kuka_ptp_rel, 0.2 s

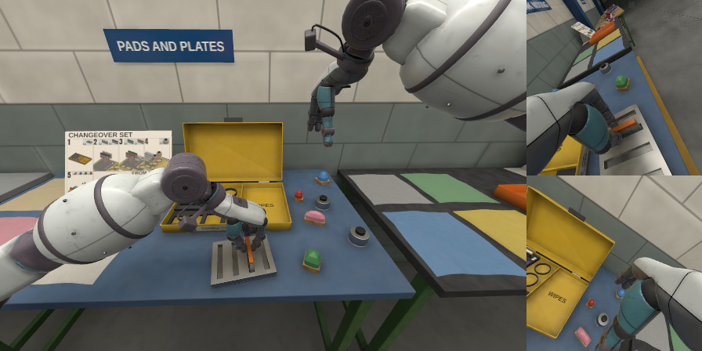R joints 132 45 -67 109 72 -98 58, 738 -154 1173, 0 0 -100, 100 0 0, 119, tips 21 -14 152, 30 130 154, 6 130 155. L joints 94 46 -55 126 80 -74 -2, 586 39 905, 1 0 -100, -29 96 0, 0, tips 21 -45 153, 24 -70 154, 9 -54 85. Torso joints 325. Base. Camera 257 0 1302, 88 0 -48, 0 -100 0

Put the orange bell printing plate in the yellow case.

L: PTP_REL {A1 0.14, A2 -0.04, A3 0.06, A4 -0.01, A5 0.12, A6 -0.11, A7 0.06}
L: SET_middle({middle_x 0.0, middle_y 0.0, middle_z -1.9})
